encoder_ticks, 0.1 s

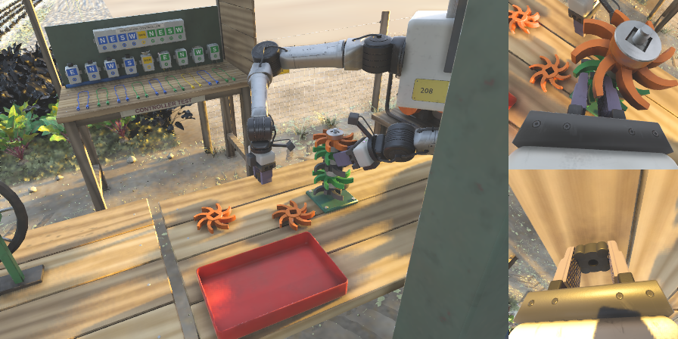R joints 81 82 -106 107 -99 67 -118, 397 -499 843, 0 0 -100, 59 81 0, 41. L joints 86 4 -103 93 114 -20 147, 414 -234 979, -17 -85 -50, -98 20 0, 18. Torso joints 311. Base. Camera 1286 -17 1491, -74 -43 -52, -46 88 -7
2973,2986,841,3261,927,2809,707,41,3030,2093,882,3111,3345,1818,3724,18,311,0,0,2048

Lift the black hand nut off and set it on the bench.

2958,2968,815,3238,917,2766,712,31,3030,2093,882,3111,3346,1817,3724,18,311,0,0,2048
